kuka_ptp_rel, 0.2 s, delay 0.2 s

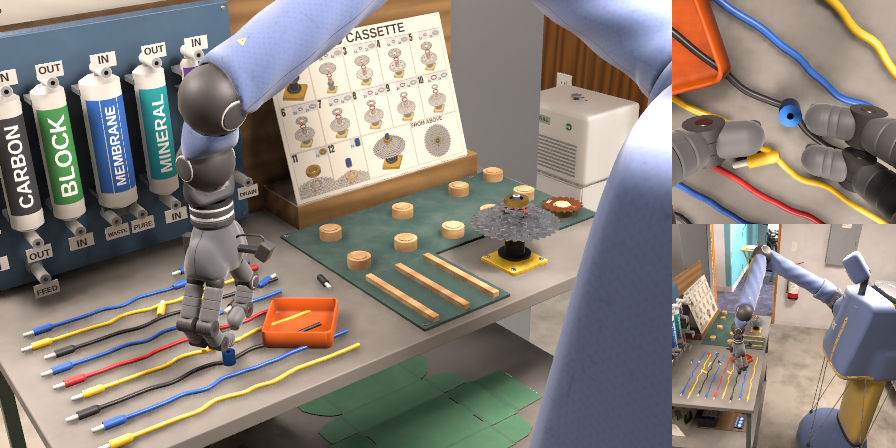R joints 119 13 -126 105 -55 20 69, 724 17 865, -1 0 -100, -35 94 0, 25, tips 0 -24 158, 15 23 160, -15 23 160. Torso joints 582. Camera -172 675 1521, 65 -64 -41, -72 -69 -5

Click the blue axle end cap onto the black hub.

PTP_REL {A1 -0.01, A2 0.11, A3 0.02, A4 0.19, A5 -0.01, A6 -0.11, A7 0.05}
GRIP(24.9)
